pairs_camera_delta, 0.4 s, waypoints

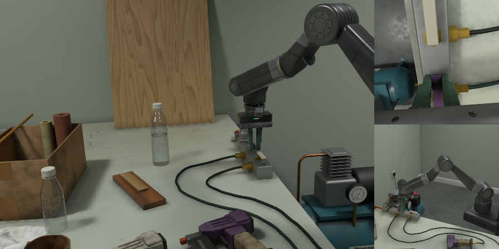R 235 77 1352, 5 96 26, -100 7 -7, 16. Camera 503, -5 -96 -26

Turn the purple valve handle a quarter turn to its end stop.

position x=+8 y=-1 z=+1 rotation rx=-0.8 ry=-12.5 rz=-3.4 grip=-16
